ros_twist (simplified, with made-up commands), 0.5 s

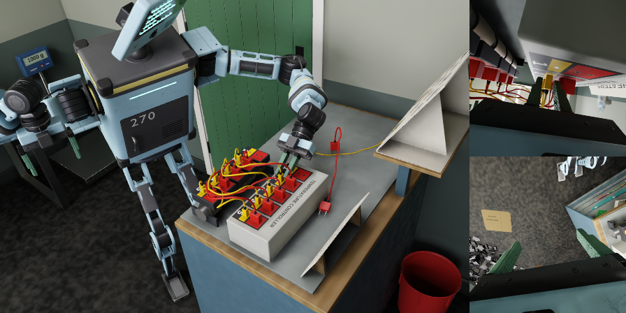R 321 -367 311, 0 0 -100, 0 100 0, 110. L 570 217 122, 27 -78 -56, 95 32 1, 22. Base. Camera 1362 -342 936, -71 36 -60, 52 85 -11

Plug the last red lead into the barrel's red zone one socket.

right_twist: {linear: {x: 0.000, y: 0.000, z: 0.000}, angular: {x: 0.00, y: 0.00, z: 0.00}}
right_gripper: {position: 0.110}
left_twist: {linear: {x: -0.025, y: 0.080, z: 0.076}, angular: {x: 0.01, y: 0.01, z: 0.09}}
left_gripper: {position: 0.048}
cmd_vel: {linear: {x: 0.000, y: 0.000}, angular: {z: 0.000}}
